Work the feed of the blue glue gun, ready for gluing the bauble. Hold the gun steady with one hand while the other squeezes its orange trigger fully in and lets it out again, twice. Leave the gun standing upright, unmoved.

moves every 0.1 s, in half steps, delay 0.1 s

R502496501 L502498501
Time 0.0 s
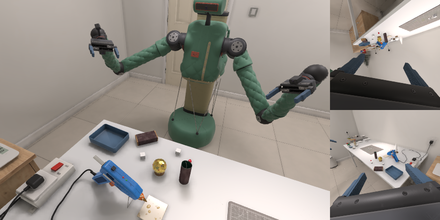C535 R426566457543526413414483453110e399637597 L623585398418534453533460414110e687672487

R504500489502502496500 L484500496495502497500
R508506468507504492500 L457500488489504491500
R510514444510506485500 L427504476481506485500
R513518427512508482500 L405506468476508482500
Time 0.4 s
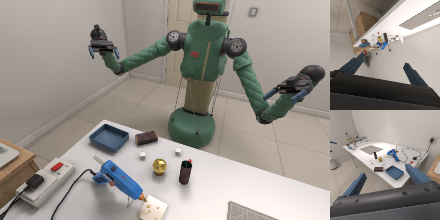C535 R427568451542527413412490454110e400636592 L615585395419535453528452417110e685671484

R517520420513510480500 L393510466472508480500
R518518418513510480500 L391508465472508480500
R517518420513510480500 L393506466474508481500
R517518420513510480500e528508420 L394508469474508481500
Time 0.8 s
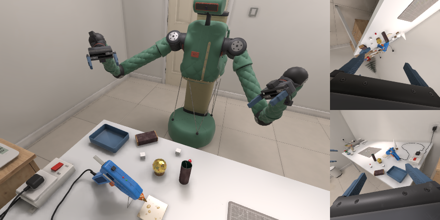C535 R430573431540530414409510461110e403637577 L590588386422538450513432428110e677667477

R517518420513510480500e530504416 L390510467472508480500
R517518420513510480500e531502419 L393512466474508481500
R517516420515510481500e533500420 L393510466474508481500
R518518418515510481500 L393512466474508481500
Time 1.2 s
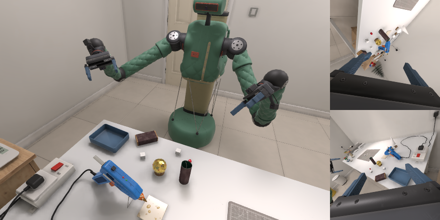C535 R433577416539533414409525467110e409637562 L570591380424539448500421439110e667663469

R516516417513510480500 L393514466474508481500
R516518417512510482491 L392514468474508481494
R517518420512510482500 L392514468474508481500
R517516420513510480488 L391516465474508481493
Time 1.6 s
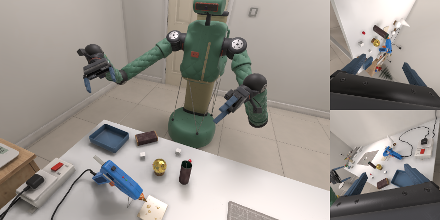C535 R436581398539536415411540477101e415635547 L547594372427540445485412455104e655659462

R516518422513510480500 L396518465474508481500
R517518420513510480490 L396518465474508481492
R517520420515510481500 L396522465474508481500
R517518420515510481489 L395522467472508480493
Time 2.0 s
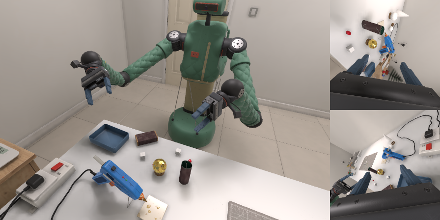C535 R439586381539539417417555487082e423632534 L525599364429540443470409473089e642655457

R518518421514510478500 L396524465470508479500
R518520421514510478491e558480424 L396526465470508479492e434468479
R518522421514512478500 L394530464471510477500
R519524419517512477500 L397532464470510476500
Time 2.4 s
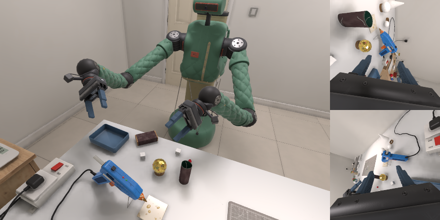C535 R443591365540542418426568499062e433627520 L504605357431539439455411494074e629648453

R519522424517512477500 L401536464470510476500
R518522430517512477500 L409536466469508478500
R518524434515512476500 L411538467467510477500
R517524441515512476500 L420542467470510476500e439464491
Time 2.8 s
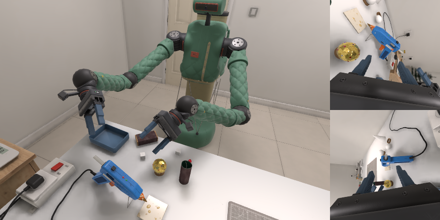C535 R446597349541545421439578513062e442620509 L484614349433537435441421516074e616642450

R516522450513510480500 L433536472473508478500e446464491
R512512466509508487500 L455528482479506484500
R508506482507504492500 L475516491487504491500
hold
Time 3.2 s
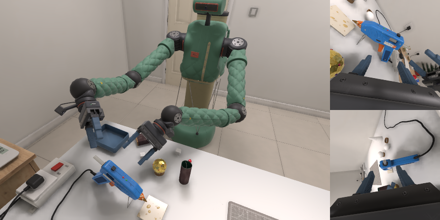C535 R448601341542547422449583523062e449615502 L473620344434535433433432530074e610637449

hold
hold
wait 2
L502496501
R503494504 L504494502
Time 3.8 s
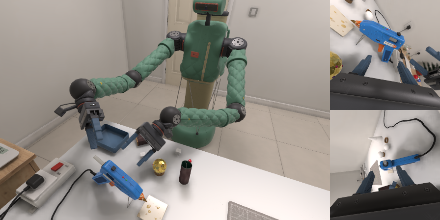C535 R448601341542547422449583523062e449614502 L473620344434535433433432530074e609637449

R503492504
hold
hold
hold
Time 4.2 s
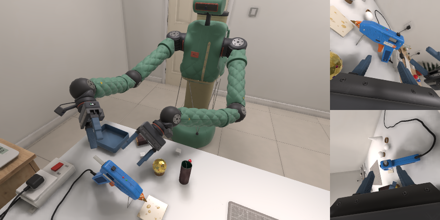C535 R448600341542547422449583523062e449614502 L473620344434535433433432530074e609637449

R516516475501500498500
R531534448503498499500
R541540438503498499500 L502496501
R536532447502500501495
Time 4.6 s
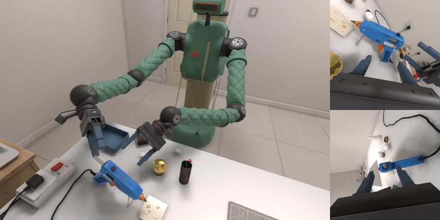C535 R453607331543548423450583523062e457608495 L473620344434535433433432530074e609637449

R527524463500500500500
R522514476500500500490
R514506487 L501496503
R509502496
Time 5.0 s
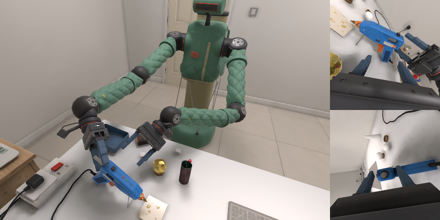C535 R457611325544548424450583523052e464601490 L473620344434535433433432530074e609637449

hold
hold
R502494508500500500485 L501496503
hold
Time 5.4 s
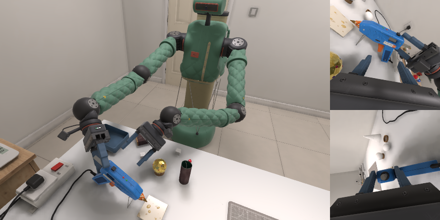C535 R457611324543548424450583524049e465600489 L473620344434535433433432530074e609637449

hold
R502496508
L501496503
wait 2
L477514476499500502500
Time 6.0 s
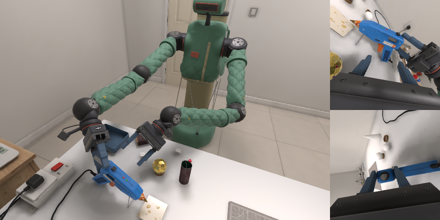C535 R457611324544548424450583524049e466599489 L473620344434535433433432531074e609637449

L452530451
L439534441
R501496510 L444528444
L453522453
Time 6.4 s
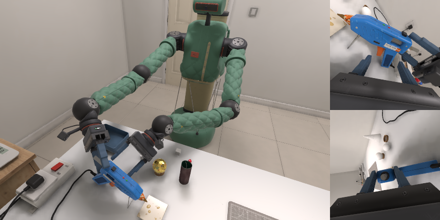C535 R457611324544548424450583524049e465599489 L462627333434534433434432531074e595630449

L465516465500500500496
L477508476
R505496507 L486502488
L492500498
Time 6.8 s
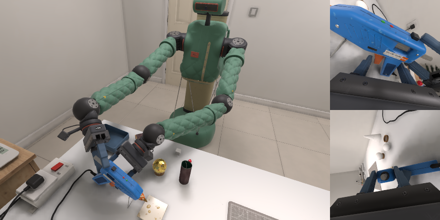C535 R457611324543548424450583524049e465600489 L456630327434534433434432531070e585623450

hold
hold
R502496508 L505496503500500500488
hold
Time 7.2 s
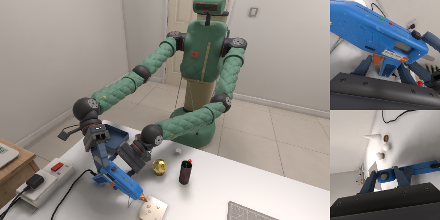C535 R457611324544548424450583524049e465600489 L455630327434534433434432531061e584623450

L503496504
hold
R501494510 L503496504500500500490
L500496504500500500490
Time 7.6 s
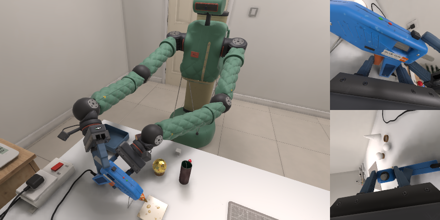C535 R457611324544548424450583523049e466600489 L455629327434534433434432531053e584622450

L500500504500498500490
L497498505500498500490
L497500505501500498490
L497500505501500498490
